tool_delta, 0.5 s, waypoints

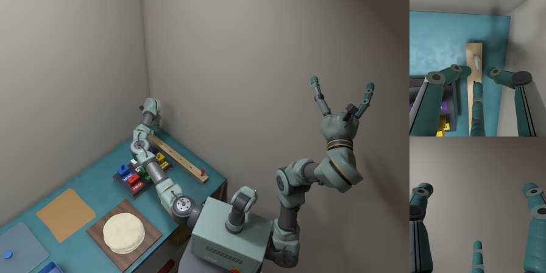R 400 551 638, 16 -18 97, 90 44 -6, 142, tips 0 -82 147, 71 41 147, -71 41 147. L -212 1392 1228, -8 97 22, 19 -21 96, 25, tips 0 21 147, 18 -10 146, -18 -10 147. Base. Camera 1533, 5 76 64, 100 -7 0

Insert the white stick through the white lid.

R500500500i500500500m500500500 L498502536499500503499t500499500i500500500m500500500 B500500500
